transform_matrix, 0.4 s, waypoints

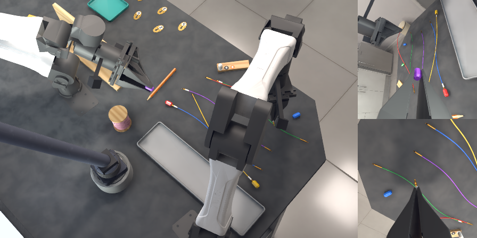R 373 -183 100, -8 -4 -100, -85 53 5, 2. L 185 57 160, 48 -78 -41, -56 9 -82, 11. Camera -44 -473 1073, 22 40 -89, 77 -64 -9
right matrix: -0.523 -0.848 -0.084 0.373 -0.849 0.528 -0.037 -0.183 0.076 0.052 -0.996 0.100; gripper: 0.002
left matrix: -0.679 -0.559 0.476 0.185 -0.620 0.088 -0.780 0.057 0.395 -0.824 -0.406 0.160; gripper: 0.011

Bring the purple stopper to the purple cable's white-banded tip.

right matrix: -0.074 -0.997 -0.021 0.380 -0.987 0.076 -0.139 -0.206 0.140 0.010 -0.990 0.072; gripper: 0.000
left gripper: 0.008
